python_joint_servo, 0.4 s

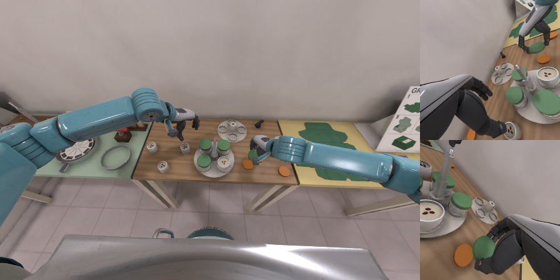R joints 62 51 -86 119 24 -67 73, 455 -180 853, 0 0 -100, 99 13 0, 50, tips 15 13 125, 21 78 125, 4 78 125. L joints 70 41 -75 110 52 -62 33, 497 103 937, 0 0 -100, -80 60 0, 63, tips 15 -8 124, 21 -86 125, 4 -86 125. Torso joints 325. Base. Head 2 53. Camera 136 3 1372, 60 2 -80, 4 -100 0
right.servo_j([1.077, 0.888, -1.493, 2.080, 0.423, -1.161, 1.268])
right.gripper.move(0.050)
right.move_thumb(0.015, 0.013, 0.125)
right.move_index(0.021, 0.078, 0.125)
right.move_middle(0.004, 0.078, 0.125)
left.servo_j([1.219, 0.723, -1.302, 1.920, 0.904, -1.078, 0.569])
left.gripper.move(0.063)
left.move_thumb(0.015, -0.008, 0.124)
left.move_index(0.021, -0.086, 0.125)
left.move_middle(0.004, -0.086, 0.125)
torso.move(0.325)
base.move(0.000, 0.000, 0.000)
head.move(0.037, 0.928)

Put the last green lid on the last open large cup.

right.servo_j([1.065, 0.597, -1.471, 2.098, 0.358, -1.632, 1.608])
right.gripper.move(0.036)
right.move_thumb(0.018, 0.058, 0.110)
right.move_index(0.020, 0.048, 0.117)
right.move_middle(0.005, 0.060, 0.120)
left.servo_j([1.167, 0.827, -1.283, 1.938, 0.820, -1.078, 0.692])
